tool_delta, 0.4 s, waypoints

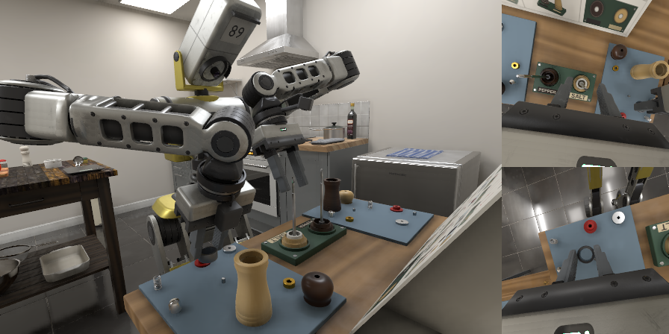R -84 210 412, -27 91 32, 78 1 63, 31. L 79 135 514, 28 91 -32, -75 -1 -66, 46. Base. Camera 284, -1 19 98, 100 5 0

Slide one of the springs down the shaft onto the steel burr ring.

R514544465495500510494 L519480463501500499479 B500500500
